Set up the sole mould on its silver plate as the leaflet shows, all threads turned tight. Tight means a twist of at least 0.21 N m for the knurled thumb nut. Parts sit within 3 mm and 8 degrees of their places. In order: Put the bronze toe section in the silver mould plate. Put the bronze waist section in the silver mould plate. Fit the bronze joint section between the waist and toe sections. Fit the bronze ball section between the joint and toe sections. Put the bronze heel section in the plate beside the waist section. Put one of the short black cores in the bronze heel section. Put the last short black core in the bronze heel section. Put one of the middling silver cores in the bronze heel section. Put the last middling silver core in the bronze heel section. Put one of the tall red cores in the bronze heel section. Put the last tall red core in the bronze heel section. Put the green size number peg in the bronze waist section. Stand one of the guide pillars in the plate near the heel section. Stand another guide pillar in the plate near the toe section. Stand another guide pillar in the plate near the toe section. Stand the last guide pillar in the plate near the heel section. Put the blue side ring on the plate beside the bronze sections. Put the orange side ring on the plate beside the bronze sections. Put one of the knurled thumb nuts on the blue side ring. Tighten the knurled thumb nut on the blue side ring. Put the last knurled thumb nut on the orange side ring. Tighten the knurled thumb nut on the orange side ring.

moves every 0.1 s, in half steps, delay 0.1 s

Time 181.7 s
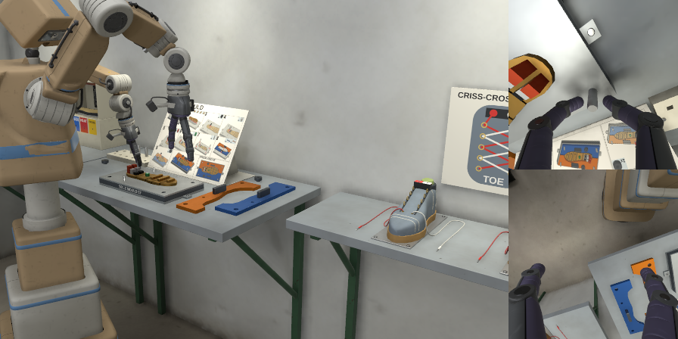C516 R451585591500600500453500588126t500426646i500574647e419496547 L388633742520598507462502592025t500521646i500479647e331545763

L502452556502494500500e476476504
L484470583502512502500e453496511
L466486598500526502500e435504514
L459492603500530500500
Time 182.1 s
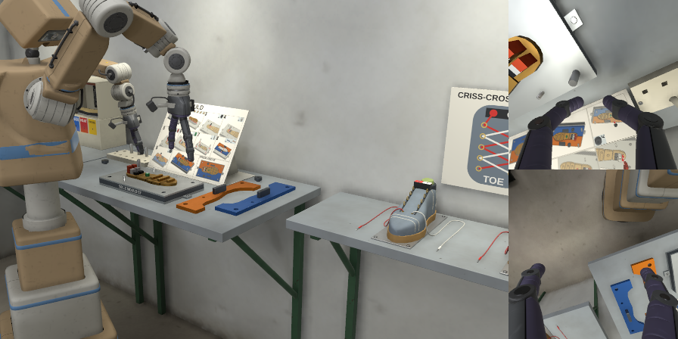C516 R451585591500600500453500588126t500426646i500574647e419496547 L387624753520598507461501592025t500521646i500479647e325540764

L457492599502526500500
L457492599502522500500
L457492599502514500500
L459494599502508500500
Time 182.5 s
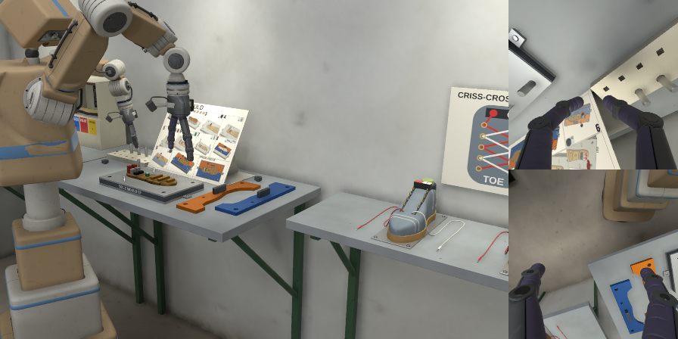C516 R451585591500600500453500588126t500426646i500574647e419496547 L379623774521598503479502598025t500521646i500479647e312542766

L460498597504500502500
L463502599504492502500
L463506599502482502500e522498501
L466510594502476500500
